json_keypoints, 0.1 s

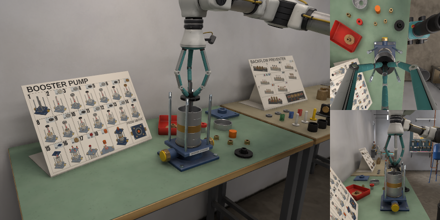R 487 207 238, 0 0 -100, -82 57 0, 17, tips 0 -15 199, 12 7 199, -14 8 199. Camera -149 811 458, 75 -58 -31, -61 -79 1
{"arm": {"points": [487.0, 207.4, 358.1, 502.1, 196.9, 238.1, 471.8, 218.1, 238.1], "thumb": [0.0, -14.7, 198.9], "index": [11.9, 7.4, 198.8], "middle": [-13.9, 7.8, 198.8]}}

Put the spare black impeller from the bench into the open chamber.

{"arm": {"points": [487.3, 207.1, 325.1, 496.0, 201.1, 205.1, 478.4, 213.4, 205.1], "thumb": [0.0, -10.4, 197.7], "index": [5.0, 3.5, 196.1], "middle": [-6.7, 4.5, 196.6]}}
